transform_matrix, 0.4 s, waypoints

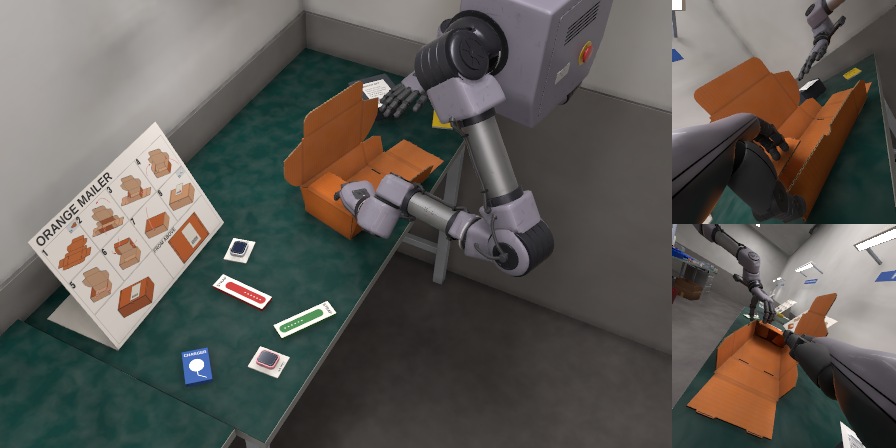R 357 -173 869, -9 38 -92, 16 92 36, 30, tips 55 104 74, 30 144 97, 5 153 102, -20 144 98, -44 122 86. L 254 187 861, 31 -21 -93, -75 54 -37, 59, tips 15 -8 124, 24 -85 125, 5 -80 124, -14 -86 122, -36 -86 110. Base. Camera -524 1213 2112, 45 -54 -71, -77 -64 0
right matrix: -0.983 0.164 -0.086 0.357 0.120 0.919 0.375 -0.173 0.141 0.358 -0.923 0.869; gripper: 0.030; thumb: 0.055 0.104 0.074; index: 0.030 0.144 0.097; middle: 0.005 0.153 0.102; ring: -0.020 0.144 0.098; little: -0.044 0.122 0.086
left matrix: -0.582 -0.752 0.310 0.254 -0.813 0.544 -0.207 0.187 -0.013 -0.372 -0.928 0.861; gripper: 0.059; thumb: 0.015 -0.008 0.124; index: 0.024 -0.085 0.125; middle: 0.005 -0.080 0.124; ring: -0.014 -0.086 0.122; little: -0.036 -0.086 0.110
base: 0.000 0.000 0.000

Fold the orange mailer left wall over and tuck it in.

right matrix: -0.983 0.164 -0.086 0.357 0.120 0.919 0.375 -0.174 0.141 0.358 -0.923 0.869; gripper: 0.029; index: 0.031 0.143 0.097; middle: 0.005 0.154 0.102; little: -0.045 0.122 0.086
left matrix: -0.584 -0.757 0.295 0.252 -0.812 0.548 -0.201 0.185 -0.010 -0.357 -0.934 0.857; gripper: 0.063; thumb: 0.015 -0.009 0.124; middle: 0.005 -0.087 0.126; ring: -0.015 -0.085 0.122
